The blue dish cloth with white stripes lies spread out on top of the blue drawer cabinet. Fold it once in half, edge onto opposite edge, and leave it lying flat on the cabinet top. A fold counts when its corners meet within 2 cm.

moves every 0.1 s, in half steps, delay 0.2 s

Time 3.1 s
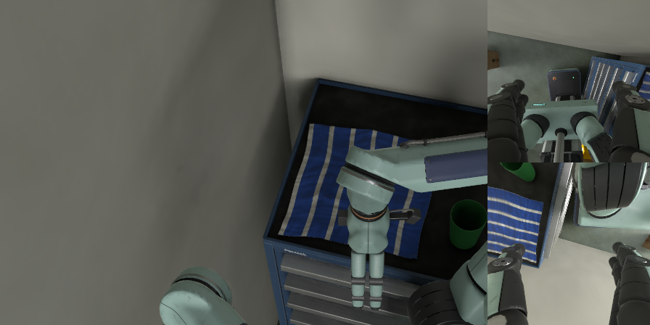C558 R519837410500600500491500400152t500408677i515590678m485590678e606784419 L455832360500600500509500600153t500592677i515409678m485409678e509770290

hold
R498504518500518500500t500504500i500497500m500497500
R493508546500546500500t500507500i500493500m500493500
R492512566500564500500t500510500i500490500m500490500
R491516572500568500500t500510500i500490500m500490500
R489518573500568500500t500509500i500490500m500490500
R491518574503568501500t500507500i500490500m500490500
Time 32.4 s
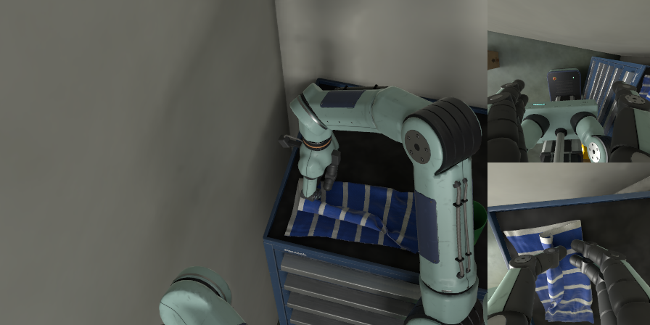C558 R499895481499600496545504589005t500485676i515513678m485513678e548773430 L454832360500600500509500600153t500592677i515409678m485409678e509770290

hold
R495504489500500500500t500498500i500504501m500504501
R491504480t500493500i500508501m500508501
R490504478t500488500i500513501m500513501
R492504481502500499500t500487500i500516500m500517500
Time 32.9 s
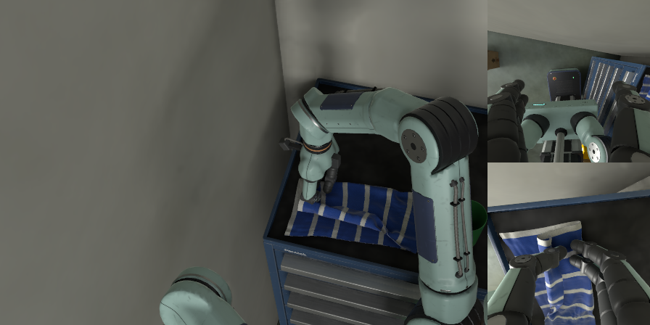C558 R499896480498600497545504589005t500485676i515513678m485513677e548773430 L455832360500600500509500600153t500592677i515409678m485409678e509770290

R493504486t500489500i500519500m500519500
R494504487t500491500i500520500m500521500
R495504486t500490500i500521500m500521500
R495504486t500489500i500521499m500521499
R494504487500500500500t500489500i500520499m500520499
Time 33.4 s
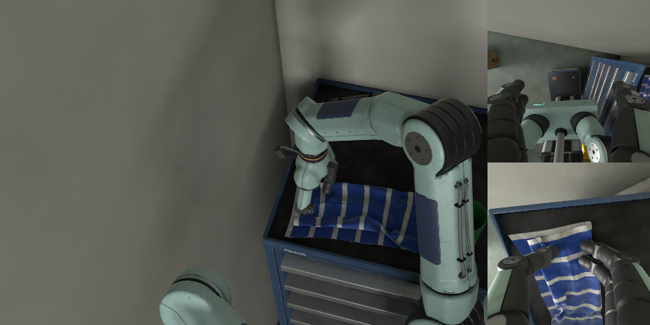C558 R497896476499600498545502589041t500469676i515532677m485533677e549772429 L455832360500600500509500600153t500592677i515409678m485409678e509770290

R494504487t500489500i500519499m500518499
R495502486t500489500i500516499m500517499
R494502485t500487500i500515499m500515499
R493502486t500485500i500513500m500514500
R494500487500498500500t500482500i500513500m500513500
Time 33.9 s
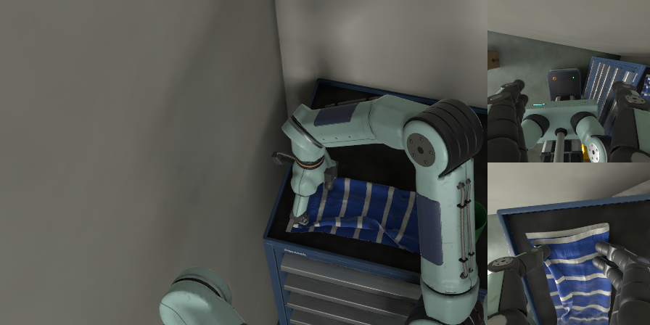C558 R495897472499600499546502589084t500453676i515560676m485559676e549772428 L455832360500600500509500600153t500592677i515409678m485409678e509770290

R494500487t500480499i500512500m500512500
R495502489500500500500t500489500i500509500m500508500
R497500492t500498500i500499501m500503500
Rt500503500i500494501m500499501
R500490500t500503500i500490502m500494502
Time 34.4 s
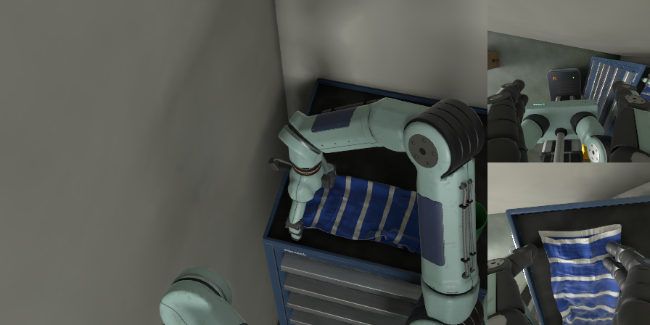C558 R494897469499600499545501589126t500429676i515578676m485578676e549772428 L455832360500600500509500600153t500592677i515409678m485409678e509770290

R500482500i500490502m500490502
R499474498m500490501
R499470498m500493501
R500464500
R500460500
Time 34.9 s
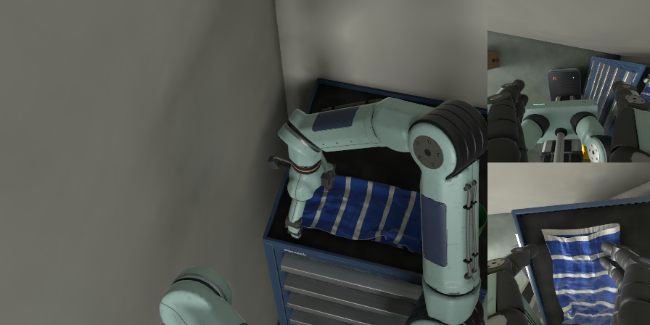C558 R493893469499600499545502589115t500432676i515568678m485570678e552771427 L455832360500600500509500600153t500592677i515409678m485409678e509770290

R500474500m500499500
R500490500
R500500500499500498500
hold
hold
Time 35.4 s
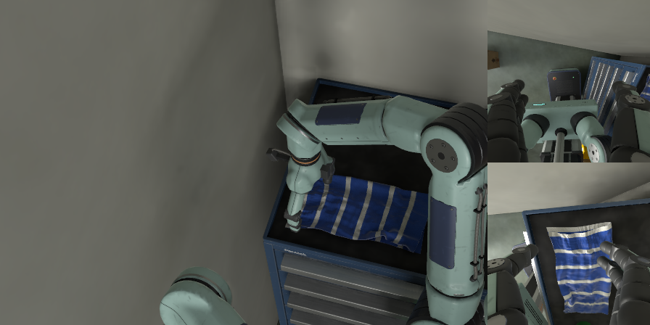C558 R493886469499600499545502589112t500432676i515566678m485566678e555770425 L455832360500600500509500600153t500592677i515409678m485409678e509770290

R516500501500494500500t500501500i500499500m500498500
R531500503500488500500t500505500i500495500m500495500
R539500504498484501500t500508500i500492500m500491500
R538500503498484501500t500511500i500489500m500489500
R538500503500486500500t500509500i500489500m500489500
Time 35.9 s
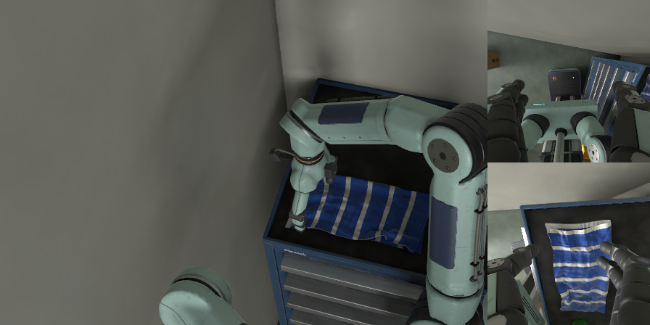C558 R496886469499600498541502591109t500434676i515565678m485565678e557770424 L454832360500600500509500600153t500592677i515409678m485409678e509770290

R538500503500486500500t500506500i500488500m500489500
R540500502499486498500t500505500i500489500m500488500
R538502503499488498500t500505500i500488500m500488500
R537502504498488501500t500507500i500488500m500488500
R538502503498488501500t500509500i500488500m500488500
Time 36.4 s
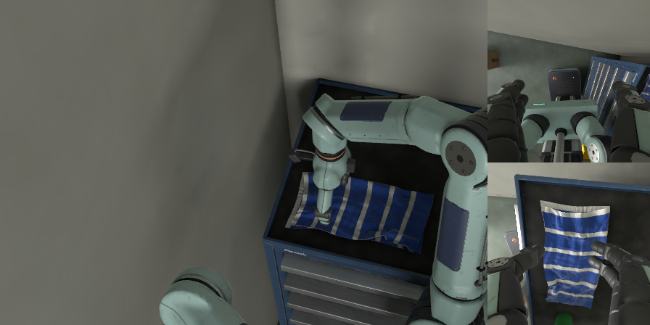C558 R507886470499600498528503596081t500445676i515549678m485548678e563769421 L455832360500600500509500600153t500592677i515409678m485409678e509770290

R539502500499488498500t500510500i500488500m500488500
R537502501499490498500t500511500i500488500m500488500
R537502504500490500500t500511500i500488500m500488500
R538502503500490500500t500511500i500488500m500488500
R538504503500492500500t500512500i500488500m500488500
